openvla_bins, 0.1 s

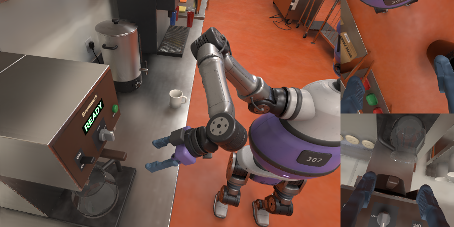R -39 113 527, -77 35 54, -18 69 -70, 60. L 542 30 456, -3 71 71, 98 15 -11, 100. Camera 831, 3 -71 -71

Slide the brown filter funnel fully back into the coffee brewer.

done
